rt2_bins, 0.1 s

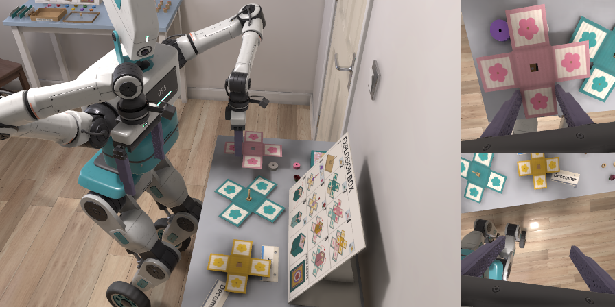R 289 -332 319, 0 0 -100, 0 -100 0, 128. L 356 122 74, 0 0 -100, 32 -95 0, 66. Base. Camera 792 -973 1046, -30 70 -65, 92 39 -1

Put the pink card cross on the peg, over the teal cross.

0 128 128 128 128 128 128 0 132 118 130 128 128 114 134 128 128 128
